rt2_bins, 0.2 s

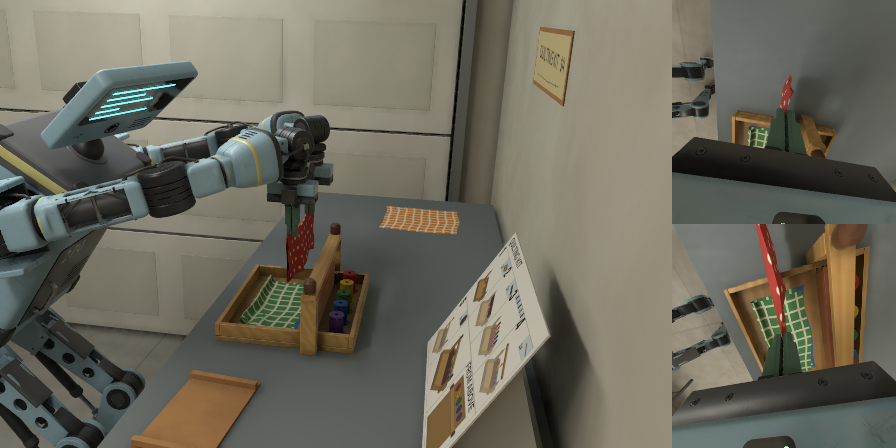R 612 38 170, 0 1 -100, 100 -6 0, 2. L 626 213 171, -1 1 -100, 100 -6 -1, 2. Base. Camera 857 -1344 662, -10 94 -32, 99 11 3

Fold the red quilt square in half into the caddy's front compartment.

0 128 128 128 128 128 128 251 128 128 128 128 128 128 252 128 121 128
